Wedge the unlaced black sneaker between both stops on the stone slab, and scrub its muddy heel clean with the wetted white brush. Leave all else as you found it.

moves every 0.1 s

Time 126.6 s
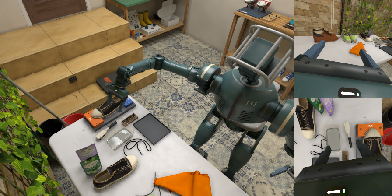C544 R454704443470588462422500562080e519676518 L636700330405507470471509595110e709743401

hold
hold
hold
hold
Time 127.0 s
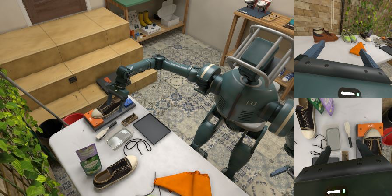C544 R454704443470588462422500562080e519676518 L636700330405507470471509595110e709743401

hold
hold
hold
hold
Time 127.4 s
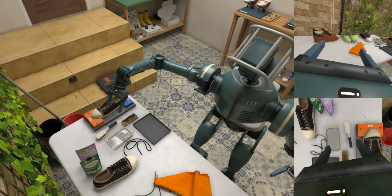C544 R454704443470588462422500562080e519676518 L636700330405507470471509595110e709743401

done
